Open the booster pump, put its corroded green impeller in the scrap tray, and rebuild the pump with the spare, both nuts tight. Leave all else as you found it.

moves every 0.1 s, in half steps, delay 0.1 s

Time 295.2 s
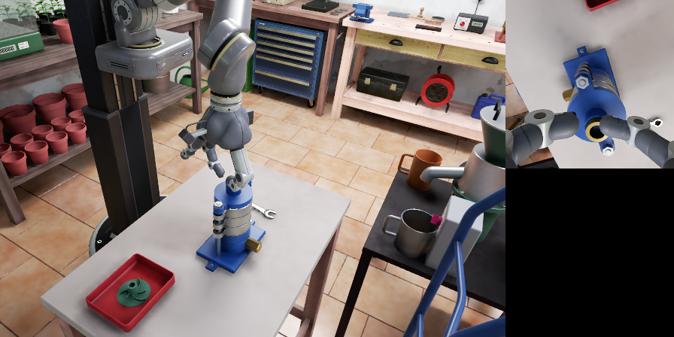C536 R490616409500600499435500576020t500477658i530622660m500520660r470625657e484521504

R516492528500464500500
R516496530500464500500i500503497
R516498530500464500500
R516502528500464500500
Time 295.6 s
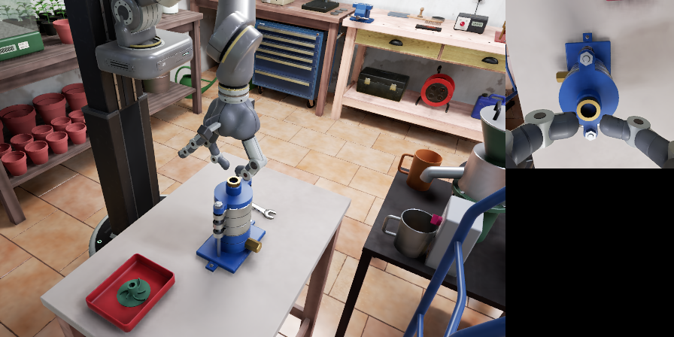C536 R493614416500600500417500555020t500477658i530621660m500520660r470625657e483515509

R518504528500464500500
R516508530502464500500i500503497
R516510528500464500500
R514514526500464500500
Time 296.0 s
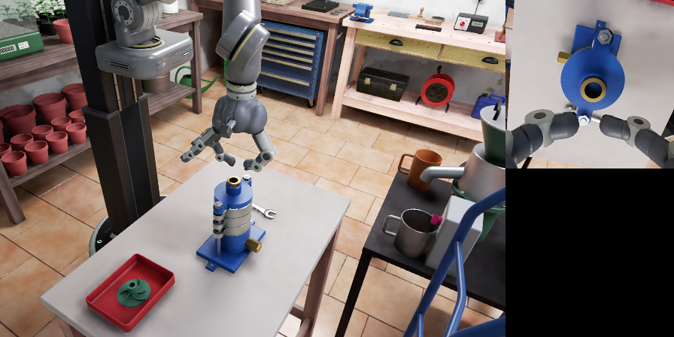C536 R497616422500600500404500530020t500477658i530621661m500520660r470625657e482511513

R514516524500466500500i500503497
R512520520500466500500
R510526518500464500500
R506528514500464500500i500503497
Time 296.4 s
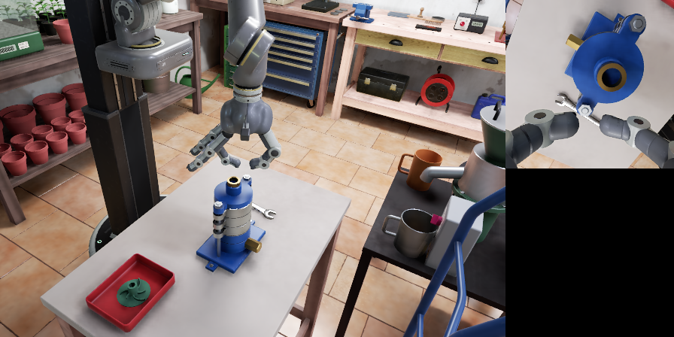C536 R500620427500600500400500503020t500477658i530619662m500520660r470625657e482509515

R504530510500466500500
R502526504500476500500i500503497
R502522502500488500500i500503497
R502520502500496500500
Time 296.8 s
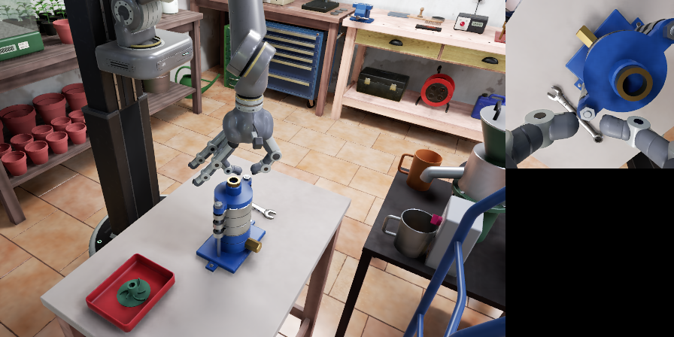C536 R500626429500600500402500481020t500477658i530617664m500520660r470625657e481509513

R500518500t500505500i500508493m500496500
Rm500495500
Rt500505500
R500500500t500504500m500495500
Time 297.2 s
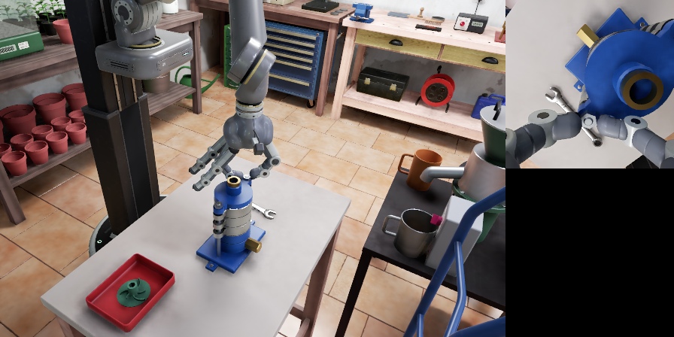C536 R501629429500600500402500480013t500480658i530620661m500516660r470625657e482511512

Rt500499499m500495500
Rt500502498i500503497m500495498
R500502500500502500500i500501499r500498501
Rt500504498m500495497r500497502
Ri500501499r500497502
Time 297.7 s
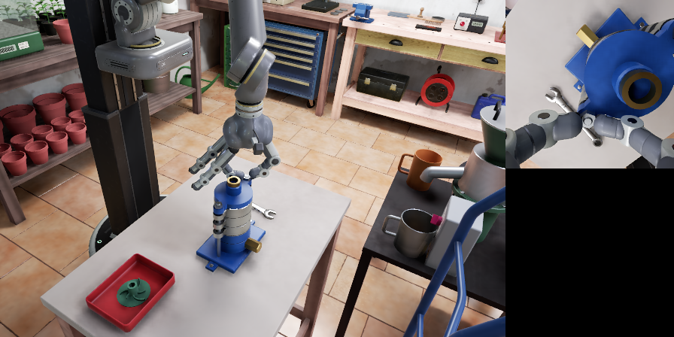C536 R501629429500600500402500481011t500481658i530621661m500514660r470624658e482511513

R500500500i500501499r500496503
R500500500500508500500i500501499r500496503
R500500502500540500500
R500500502500572500500t500505498i500501499m500493496r500497503
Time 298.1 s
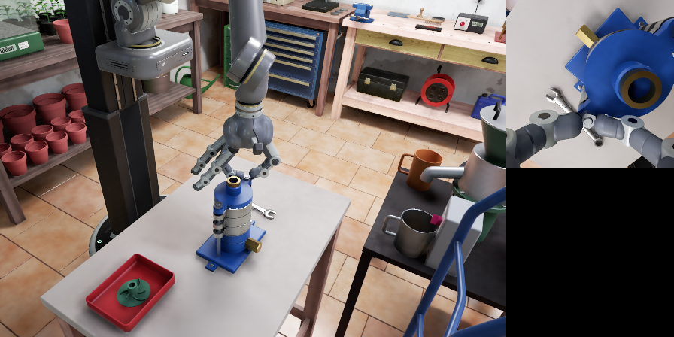C536 R501629429500600500401500483011t500481658i530618663m500514660r470619661e482511513

R500502502500586500500e534534522
R500502502500590500500t500506497i500501499m500491495r500496503
R500502500500590500500
R500502500500590500500t500507497m500490495r500496502
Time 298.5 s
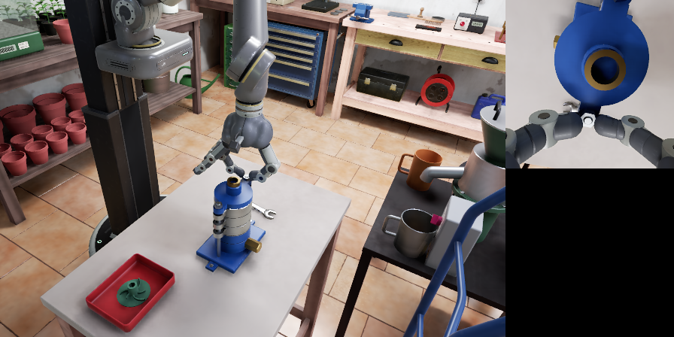C536 R501629429500600500409500542011t500481658i530616664m500515660r470616664e488517517

R500502500500590500500t500508496i500502498m500489494r500498502
R500502500502588500500
R502502502502588500500t500508496i500502498m500488494r500498502
R500502500500584502500t500506497i500503498m500491495r500498501
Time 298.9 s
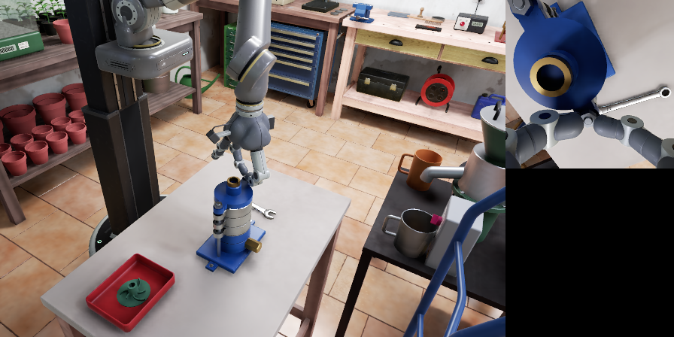C536 R501629429501600500457500590009t500482658i530613666m500514660r470613666e494524521

R500502500500554502500t500502499i500502498m500497499r500500499
R500502500500520500500t500499500i500502499m500501500r500502499
Rt500498500m500502500
R498502500500500500500t500496500m500504500
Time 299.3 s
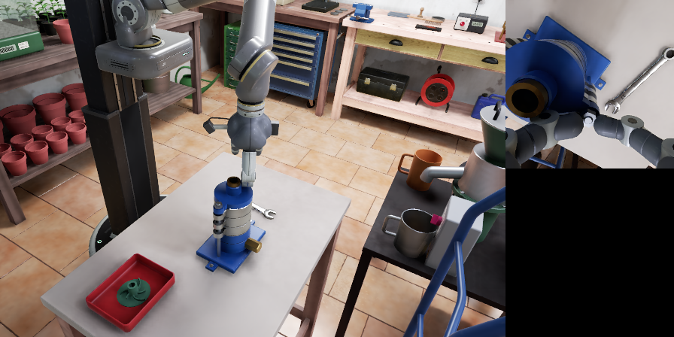C536 R501629429500600500497500600010t500481658i530612668m500514660r470612667e497530523

Rt500495500m500504500r500499500
hold
Rt500497500r500501499
R500500500500486500500t500498500r500501499
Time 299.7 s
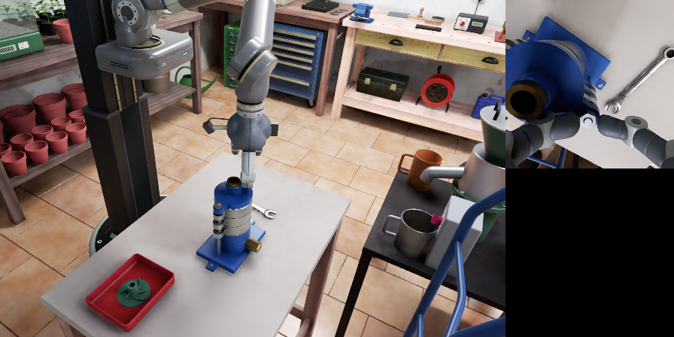C536 R501629429500600500497500600018t500477658i530614666m500518660r470612667e497530523

R500500500500446500500t500498500
R498500500500408500500t500501500i500503498m500501500r500503498
R498498500500394500500i500507495m500502500r500507495
R500498500500392500500i500508493r500508493
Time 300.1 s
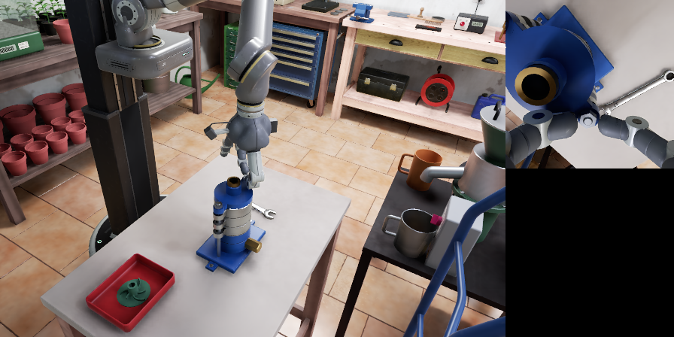C536 R501629429500600500460500592020t500476658i530615666m500519660r470614666e494525521

R500498498500392500500i500507494r500507494
R500500498500392500500i500505495
R498500498500394500500i500503497
R500500500500394500500t500501500m500499500r500502498
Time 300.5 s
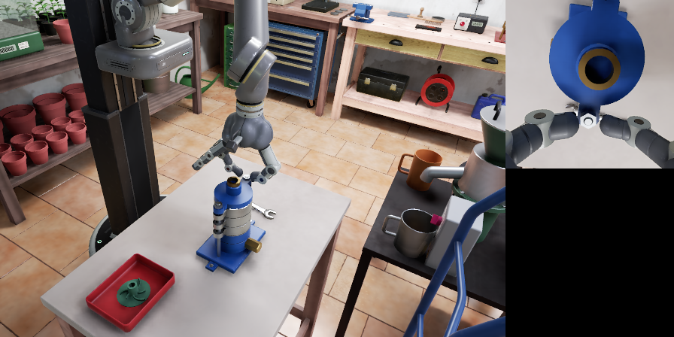C536 R501629429500600500405500532020t500477658i530623659m500520660r470623658e487516516

R500498500502392500500t500503499i500499501m500495498r500499501
R500498498502406500500t500505500i500501499m500495500r500501499
R500498498500448500500
Rt500504500m500497501
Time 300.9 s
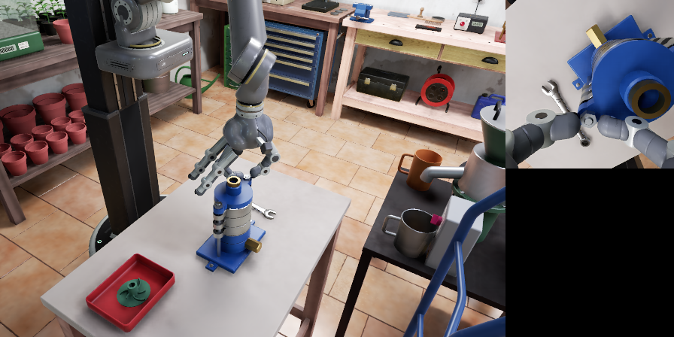C536 R501629428500600500410500456015t500479657i530623658m500517659r470624658e480509511

Rt500499500m500496501
Rm500495500
Rt500502498i500498502m500496497r500498502
R500502502500502500500i500497503m500497497r500496504
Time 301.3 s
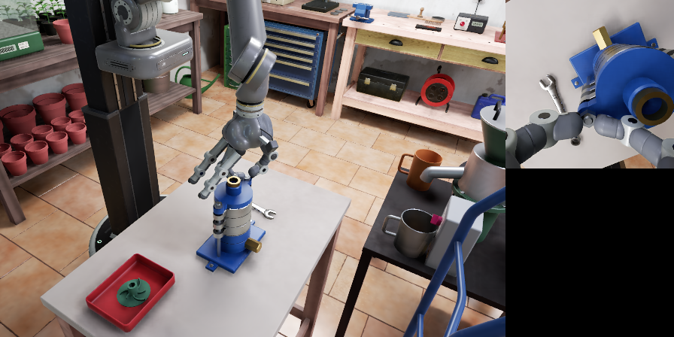C536 R501629428500600500413500450010t500480658i530625657m500514660r470625657e479508510

R502502502t500505498i500496504m500496497r500495505
R500500500500502500500i500494505m500494498
R500500500i500494505m500493497r500498502
R500502500500512500500t500505498m500492496
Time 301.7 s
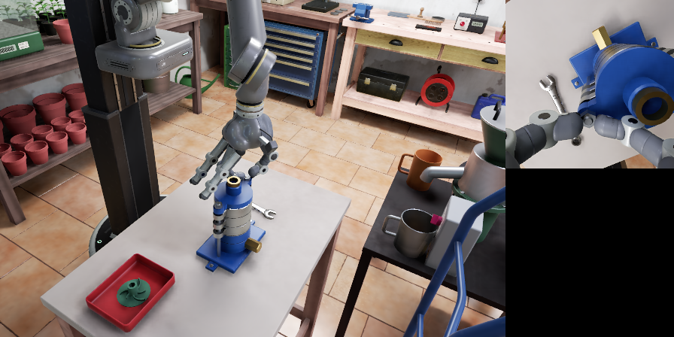C536 R501629429500600500413500451010t500481658i530621660m500515660r470620661e479509510

R500502502500546500500t500506498i500496503m500491496r500499501
R500502502500578500500
R500502502500590500500t500507497i500497502m500489495r500499501
R500502502500590500500i500497502
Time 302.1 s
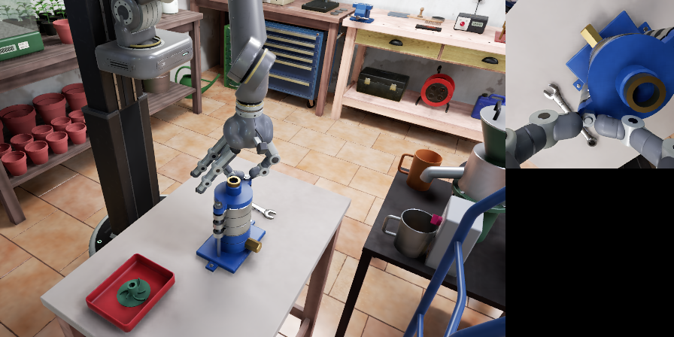C536 R501629429500600500402500481011t500481658i530615664m500515660r470619662e482511513

R500502500500590500500t500508496i500497502m500488494r500498501e534534524
R500502500500592500500
R500502500500590500500t500508495i500497502m500488493r500499501
R500502500500590500500t500509495m500487493r500495503
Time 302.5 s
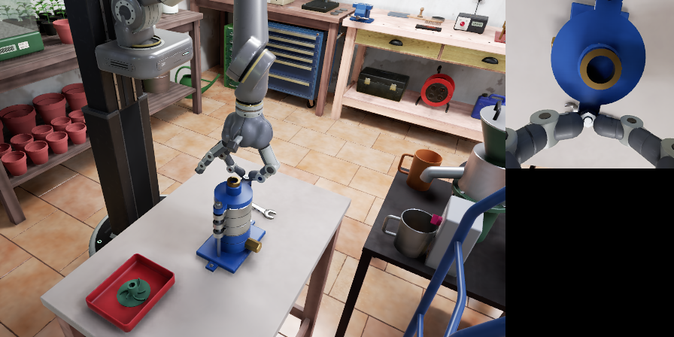C536 R501629429500600500412500547009t500481658i530613666m500514660r470617664e489517518

R500502500500592502500
R500504500500580502500t500507496m500490495r500498501
R502504502500548500500t500502499i500501500m500497499r500504497
R500504500500518500500t500499500i500501499m500501500r500504497
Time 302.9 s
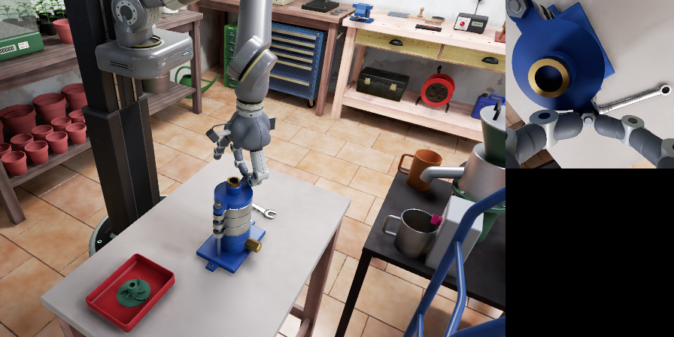C536 R501629429500600500458500591011t500481658i530611668m500515660r470612667e494525521

Rt500497500m500503500r500504498
R498502500t500496500m500504500
Rt500495500m500505500
Ri500501499m500504500
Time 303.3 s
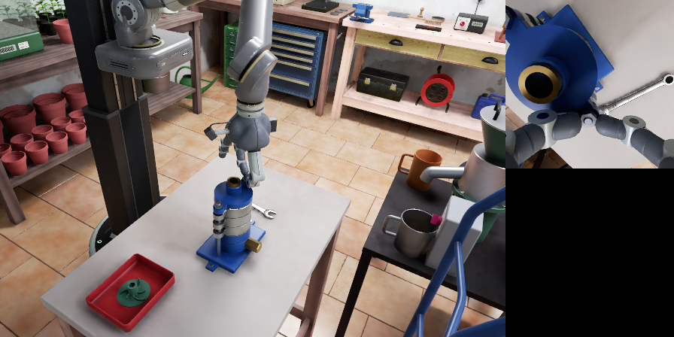C536 R501629429500600500465500594015t500479658i530611667m500517660r470618663e495526522

Rt500499500i500507495r500503497
R502494500t500501500i500509494r500505496
R500484500i500509494r500506495
R500466500i500507495
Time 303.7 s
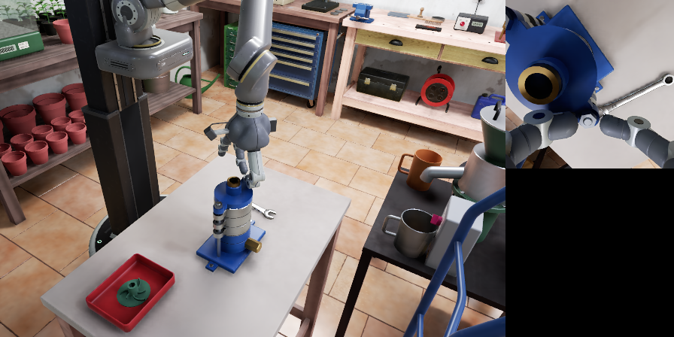C536 R501629429500600500465500594021t500476658i530617663m500520660r470620661e495525522

R500444500r500502498
R500428500t500493500i500502498m500507500
R498424500t500485501i500502498m500515501
R498434500r500503497
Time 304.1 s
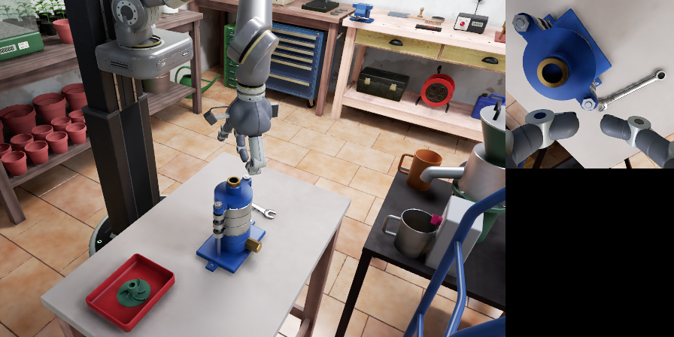C536 R501617429500600500465500594022t500476658i530622659m500522660r470623659e492520524

R500454500i500504497
R502476500
R500490500i500502498
hold
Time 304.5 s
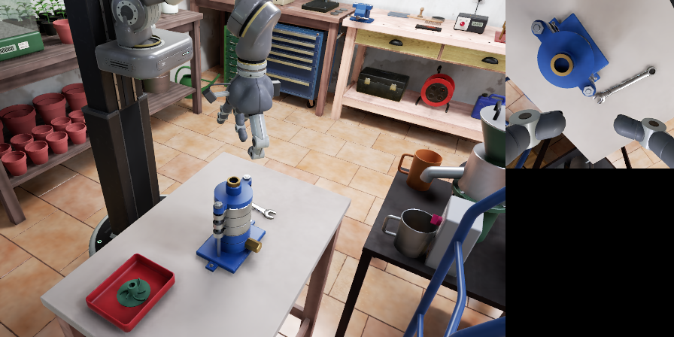C536 R501607429500600500465500594049t500463659i530624658m500535661r470622660e490514525

hold
hold
hold
hold
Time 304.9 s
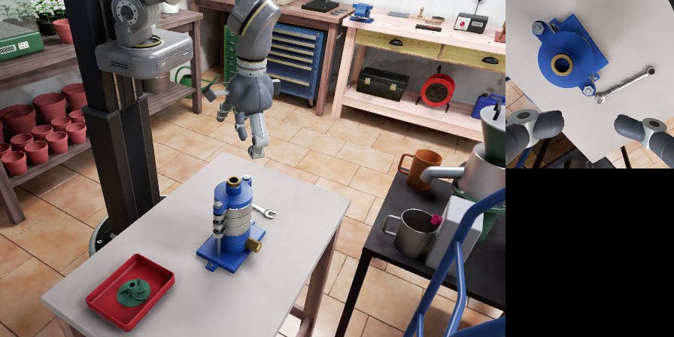C536 R501606429500600500465500594050t500462659i530625657m500535661r470622660e490514525

hold
hold
hold
hold
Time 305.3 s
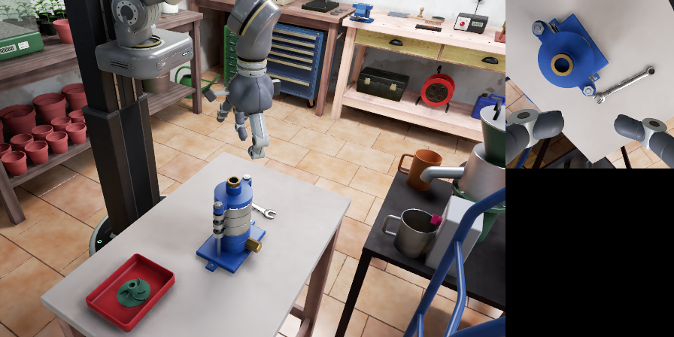C536 R501606429500600500465500594050t500462659i530625657m500535661r470622660e490514525

done
